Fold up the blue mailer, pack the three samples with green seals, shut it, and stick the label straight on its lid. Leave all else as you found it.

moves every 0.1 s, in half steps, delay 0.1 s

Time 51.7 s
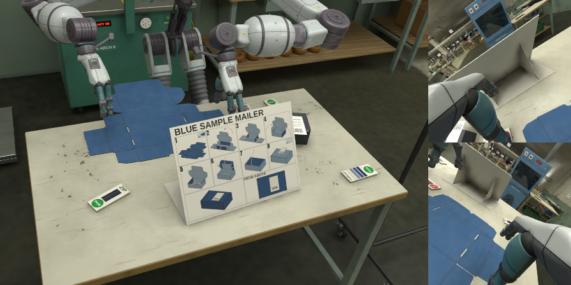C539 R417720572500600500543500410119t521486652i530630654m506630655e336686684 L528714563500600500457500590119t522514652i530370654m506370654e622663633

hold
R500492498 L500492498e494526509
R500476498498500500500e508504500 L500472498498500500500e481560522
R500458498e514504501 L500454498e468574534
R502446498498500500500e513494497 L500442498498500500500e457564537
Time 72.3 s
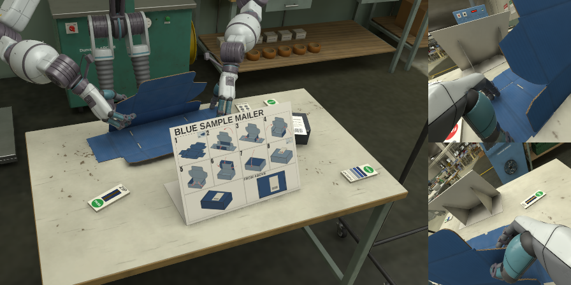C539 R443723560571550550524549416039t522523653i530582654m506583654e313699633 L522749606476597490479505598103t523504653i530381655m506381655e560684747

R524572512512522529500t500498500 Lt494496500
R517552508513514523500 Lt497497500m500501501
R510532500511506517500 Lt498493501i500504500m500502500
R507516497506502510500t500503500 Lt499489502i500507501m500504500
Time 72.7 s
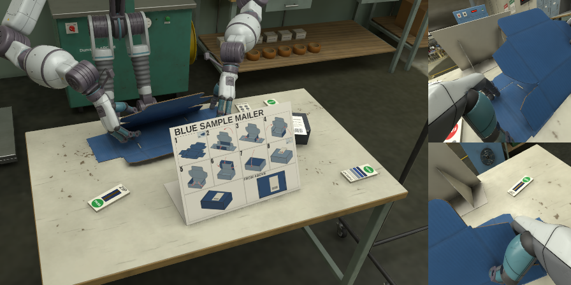C539 R447738562567559545500560420048t522518653i530586654m506586654e321702631 L522749606476597490479505598102t523504653i530381655m506381655e560684747

Lt499490501i500505500
Rt499504500 Lt498492501i500501500m500503501
Lt498494501i500498500m499502501
Rt499504500 Lt498496500i500497500
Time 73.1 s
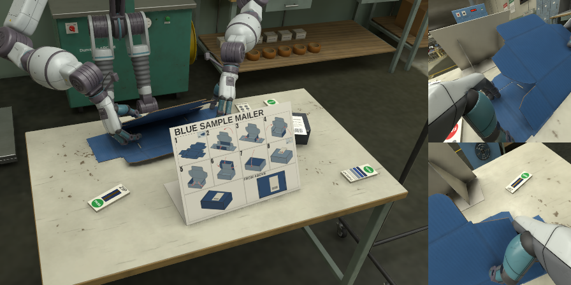C539 R448740562565560546497562422046t522519653i530586654m506586654e323702630 L522749606476597491479504598099t523503654i530387655m506380654e560683747

hold
Rt499504500
Lt498496501i500499500
Rt499504501 Lt498497501i500498500m500501501
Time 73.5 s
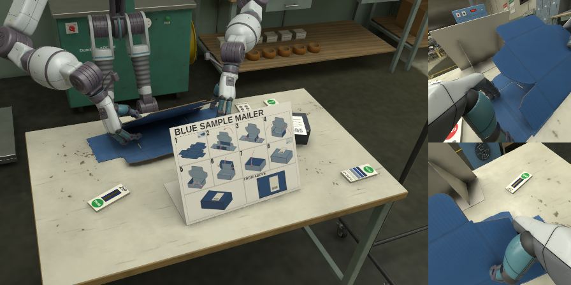C539 R448740562565561546497562422045t522521653i530586654m506586654e323702630 L522749606476597491479504598101t523504653i530384655m506380654e560684747

hold
Lt498498500
Rt499502500 Lt498495500i500502500m499502501
R503504497 Lt498491501i500504500m499503501
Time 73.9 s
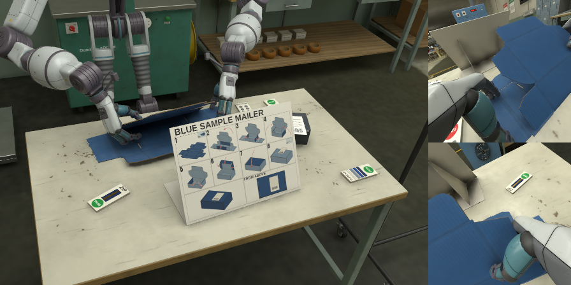C539 R448739562565561546497562422043t521523654i530586654m506586654e323702630 L522749606476597491479504598102t524504654i530382655m507381654e560683747

R511514480509496504500 Lt498492501i500503500
R521524462518490510500t499500499 Lt498494501i500501500m499502501
R521520464516490510500 Lt498496501i500498500
R513512480 Lt497498500
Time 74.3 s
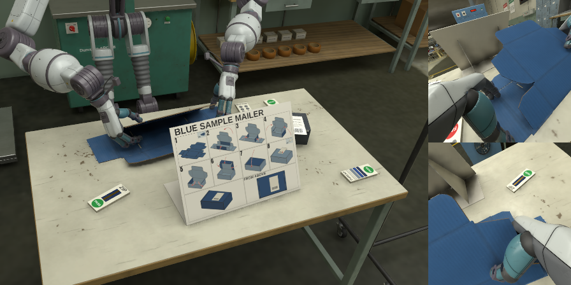C539 R449741559562559552498567426046t520519654i530586654m506586654e329701625 L522749606476597491479504598099t524502654i530386655m506379654e560684747

Rt502506500 Li500498500m500502501
Rt503508500 Lt496497500i500498500
Lt496498500m500501501
Rt503508500 Lt496499500
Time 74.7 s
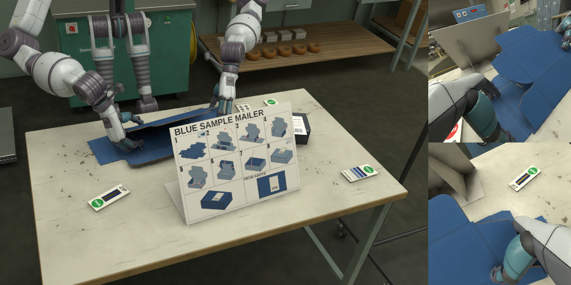C539 R450742557559559555498569428048t519518654i530586654m506586654e332700623 L522749606476597490479505598101t525503653i530383655m505380654e560684747

Rt503508500
Rt503508500 Lt496499500
hold
Rt503508499
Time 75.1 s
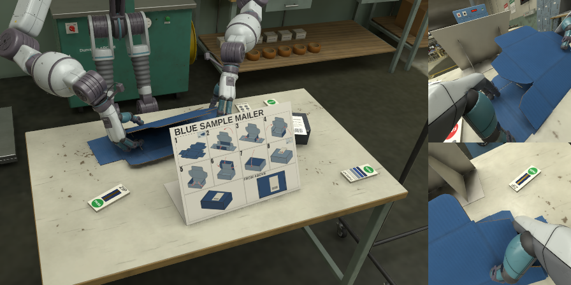C539 R450742557559559555498569428046t520519654i530586654m506586654e332700623 L522749606476597490479505598101t525503653i530382655m506380654e560684747

hold
Rt503508499
hold
Rt503507500
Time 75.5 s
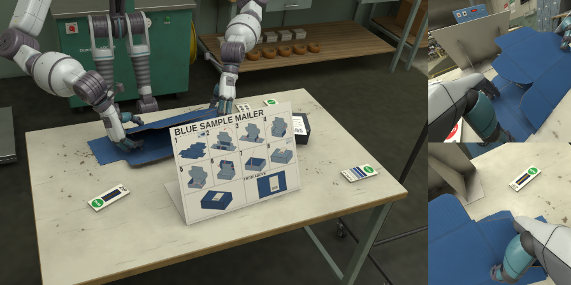C539 R451742557559559555498569428045t521521653i530586654m506586654e332700623 L522749606476597490479505598101t525503653i530382655m506380654e560684747

hold
hold
hold
R498474508480486471500t503503499i500503500m500503500
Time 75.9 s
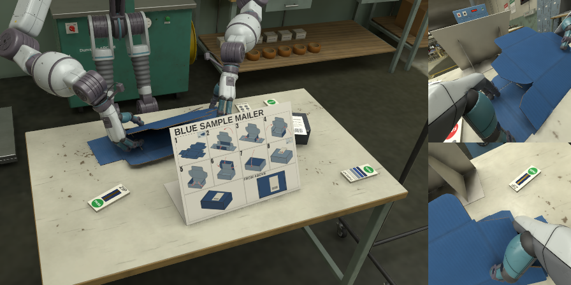C539 R451742557559559555498569428044t521521654i530586654m506586654e332700623 L522749606476597490479505598101t525503653i530382655m506380654e560684747

R495446521461468444500t503500499i500504500m500505500
R485444540461458438500t502496500i500505500m500505500
R485454550468452443500t500494500
R483468558466452451500t500492500i500504500m500503500
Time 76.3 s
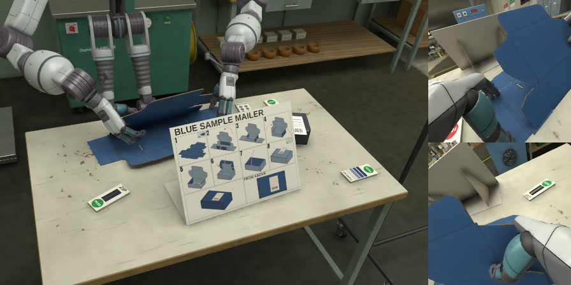C539 R449733562565552556531548418048t524521653i530590654m506590654e322703632 L522749606476597490479505598101t525503653i530382655m506380654e560684747

R478476561458456458500t499493500
R462484559451468462500t499494500m500502500
R444490547449478464500t498499500 L498520500502504500500t496497501i500502500m500503501
R427498516463488475500 L506484481510514494500t496489501i500506500m500506501
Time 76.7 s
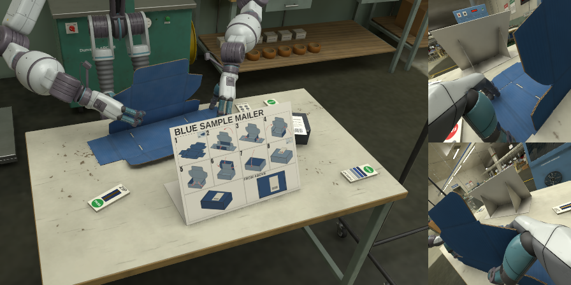C539 R444727574562551560565508425060t523513653i530594654m506593654e314707643 L523749606476597490479505598102t526504653i530382655m506381653e560684747

R415502485479494485500 L515442454517526487500t496480502i500512501m500509501
R411502467488496491500t499502500 L518422422518532486500t500471500i500517501m500511500
R414508464485492495500t500504500i500503500m500503500 L512436404520532486500t501475499i500516500m500510500
R443502452459478499500t500506500 L501462389520532486500t499512498i500494498m500499500
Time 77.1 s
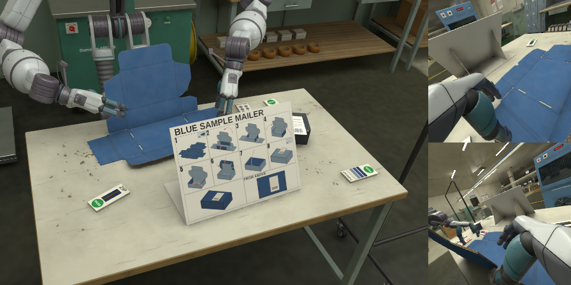C539 R427727574566555552569484429059t521514653i530594654m506594654e305708653 L525739597483598502493497600073t522485655i530394656m506389654e563679733

R478490435432464503500t500502500i500504500m500504500 L495478376520532484500t499517499i500492499m500499501
R498488426417458506500i500503500m500503500 L483500375520532484500i500492499m500498500
R503494431416456508500 L472514381518530484500t500501499i500502500m500502500
R517500453428454510500t500496500i500504500m500504500 L454528395518530484500t500497500i500501500m500501500
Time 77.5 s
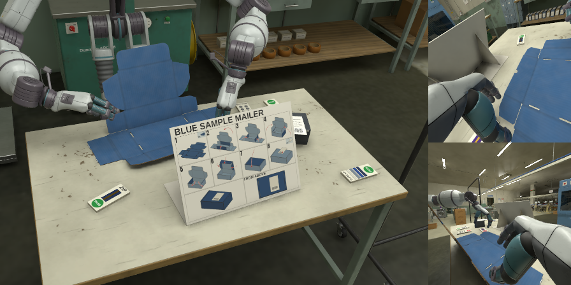C539 R419726561555575537582460459060t521518653i530598654m506598654e310705644 L525734573495598519516482597079t521492654i530392655m506391655e556678699

R537506482441450515500t500499500i500501500m500501500 L444532413516528483500t500487500i500507500m500504500
R570522518462444522500t500496500i500504500m500504500 L460526450509518488500t500499500i500501500m500502500
R598536547483442531500t500499500i500501500m500501500 L486512482
R616542565492442537500t500496500i500505500m500505500
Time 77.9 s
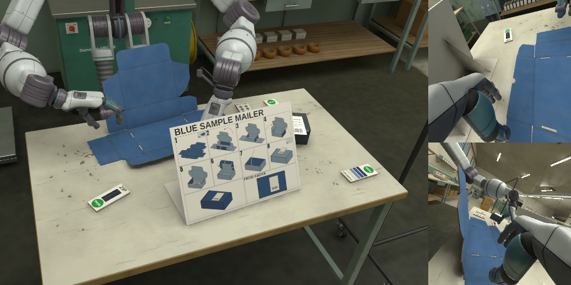C539 R426729555537591518591461510065t521515653i530600654m506601654e321701630 L515739555510595530531468590068t522484654i530397655m506394655e541675672

R621542573491440539500t500499500i500501500m500501500 L505504503498500502500t500503500
R619544572492440537500t500496500i500504500m500504500 Le505496503
R608540566494446536500t500493500i500506500m500506500
R568524542497466522500
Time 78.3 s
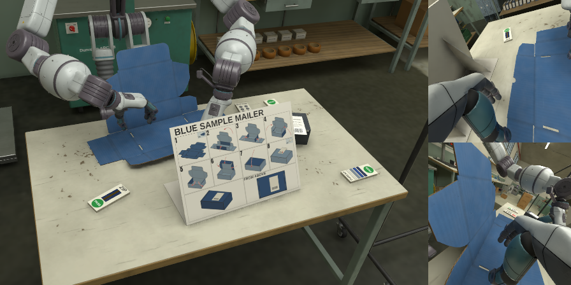C539 R450738570503598520584487552071t521512653i530604654m506604654e347696615 L516739556510595530531469590074t521489653i530395655m506394655e542675673

R525508516498488508500i500504500m500504500
hold
hold
hold
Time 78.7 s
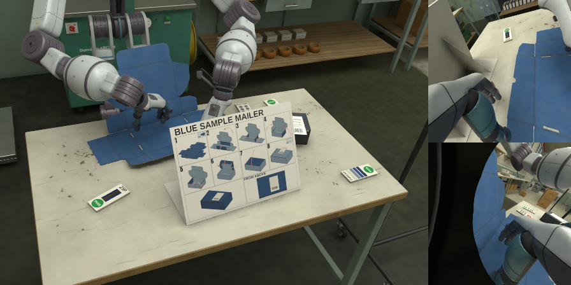C539 R458741575489598518576496565083t521506653i530610655m505610654e359694611 L516739555510595529531469590074t521489653i530395655m506394655e542675673

hold
R502504502 L503504503
R502504502 L503504503
hold
